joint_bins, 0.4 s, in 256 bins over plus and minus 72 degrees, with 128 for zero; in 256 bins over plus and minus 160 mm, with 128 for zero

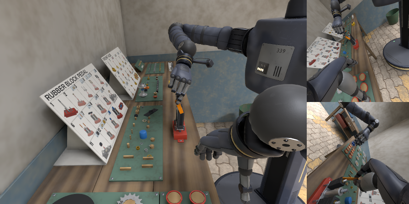R joints 105 54 -107 133 55 -36 22, 457 -68 163, 41 9 -91, 30 93 23, 0, tips 15 40 124, 16 53 125, 6 45 63, -11 43 56, -22 42 51. L joints 52 48 -29 92 99 -102 -59, 496 265 141, 1 0 -100, 11 99 0, 96, tips 15 12 123, 21 -106 124, 4 -106 125, -13 -107 122, -28 -104 102. Torso joints 642. Base. Camera 708 494 447, -24 -87 -42, -95 30 -7

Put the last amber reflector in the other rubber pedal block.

130 128 129 128 132 127 126 0 128 128 128 128 128 128 128 128 128 128 128 128 128 128 128 128 128 128 128 128 128 128 255 128 128 128 128 128 128 128 128 128 128 128 128 128 128 128 128 128 128 128
